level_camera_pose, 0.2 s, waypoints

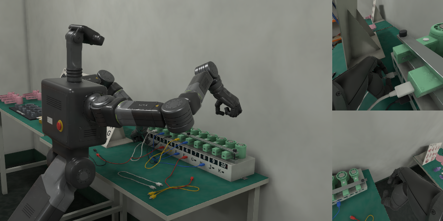R 256 453 1691, -5 96 29, 98 11 -19, 11, tips 18 28 107, 18 65 108, 7 44 74, -10 40 66, -21 40 60. L -107 751 2228, 30 91 29, 64 4 -77, 4, tips 18 -33 106, 18 -60 108, 7 -44 66, -10 -43 58, -22 -41 53. Base. Camera 776, 0 25 97, 100 -1 0
R564613673495596529598511481011t500500500i500500500m500500500r500500500l500500500 L473688807530591529564504423004t500500500i500500500m500500500r500500500l500500500 B500500500

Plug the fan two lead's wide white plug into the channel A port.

L474688807529591529564504423001t500499499i501504498
